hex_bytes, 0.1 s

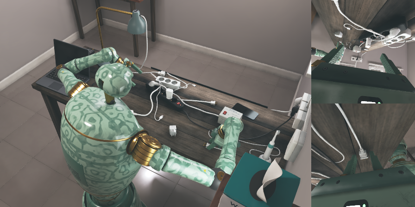R 271 1184 909, -39 90 17, -38 1 -92, 39. L -127 1023 1273, 73 65 -22, 29 0 96, 110. Base. Camera 2029, -1 70 72, 100 2 0

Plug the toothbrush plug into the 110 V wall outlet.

80B801817800800800A5A800800800800800800000800800800
